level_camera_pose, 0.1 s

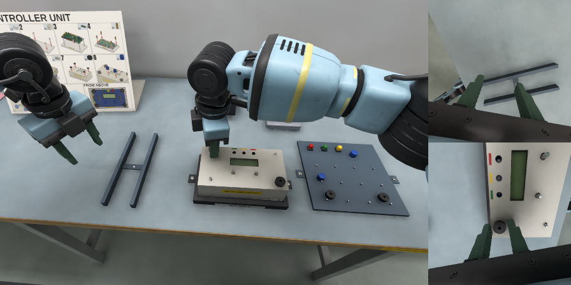R -3 399 321, -1 100 1, 15 1 -99, 29. L -294 374 296, 0 100 -1, 54 1 84, 55. Base. Head 4 50. Camera 1291, 0 77 64, 100 0 0
R499600330499600501515501401029 L427594324500600499554501584055 B500500500 E500500

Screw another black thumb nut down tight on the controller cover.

R499598330499600501515501401035 L427594324500600499555501584055
